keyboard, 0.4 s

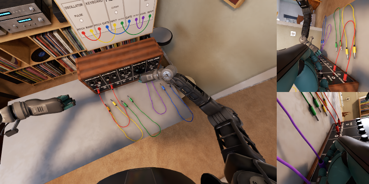R 36 605 358, -24 78 58, -92 1 -39, 3, tips 18 33 107, 18 58 108, 7 45 63, -11 43 56. L -346 438 136, 4 75 66, -100 1 6, 14, tips 17 -27 107, 17 -67 108, 6 -43 75, -10 -40 66. Base. Head -5 68. Camera 1516, 0 93 37, 100 0 0

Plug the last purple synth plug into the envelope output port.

R> f2 s2 e2 z2 thumb 1 -11 4 index -1 12 5
